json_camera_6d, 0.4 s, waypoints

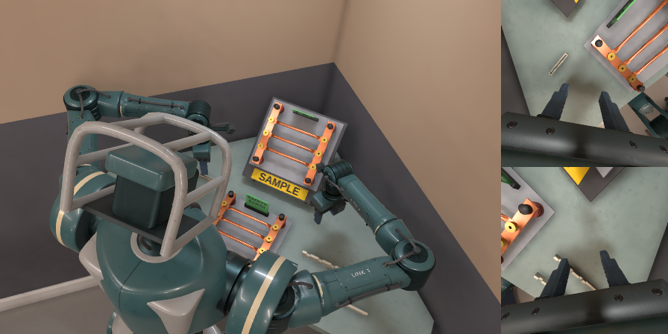R 226 145 1240, -2 62 79, 85 -41 34, 50. L -140 -11 1266, -1 62 78, 3 78 -62, 50. Base. Camera 1178, 2 -62 -78
{"right": {"position": [0.226, 0.145, 1.240], "rotation": [-0.528, -0.674, 0.517, 0.849, -0.406, 0.339], "gripper": 0.050}, "left": {"position": [-0.140, -0.011, 1.266], "rotation": [0.999, -0.020, 0.029, 0.034, 0.782, -0.622], "gripper": 0.050}, "base": [0.000, 0.000, 0.000]}

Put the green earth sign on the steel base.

{"done": true}
